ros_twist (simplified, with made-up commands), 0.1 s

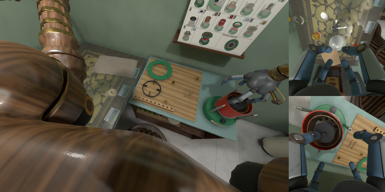R 547 -399 1035, 4 6 -100, 36 93 7, 145, tips 0 -82 179, 83 0 179, 0 82 179, -83 0 179. L 72 723 1197, -2 -4 -100, 78 -63 1, 50, tips 0 35 179, 35 0 178, 0 -35 178, -35 0 178. Base. Camera 91 23 1557, 39 16 -91, 37 -93 0

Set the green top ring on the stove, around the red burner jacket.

right_twist: {linear: {x: 0.081, y: 0.205, z: -0.053}, angular: {x: 0.15, y: -0.04, z: -0.23}}
right_gripper: {position: 0.131}
right_thumb: {thumb_x: 0.000, thumb_y: 0.015, thumb_z: 0.000}
right_index: {index_x: -0.033, index_y: 0.000, index_z: 0.000}
right_middle: {middle_x: 0.000, middle_y: -0.037, middle_z: 0.000}
right_ring: {ring_x: 0.038, ring_y: 0.000, ring_z: 0.000}
left_twist: {linear: {x: 0.232, y: -0.037, z: -0.039}, angular: {x: -0.12, y: 0.06, z: -0.58}}
left_gripper: {position: 0.051}
left_thumb: {thumb_x: 0.000, thumb_y: 0.000, thumb_z: 0.000}
left_index: {index_x: 0.000, index_y: 0.000, index_z: 0.000}
left_middle: {middle_x: 0.000, middle_y: 0.000, middle_z: 0.000}
left_ring: {ring_x: 0.000, ring_y: 0.000, ring_z: 0.000}
cmd_vel: {linear: {x: 0.000, y: 0.000}, angular: {z: 0.00}}
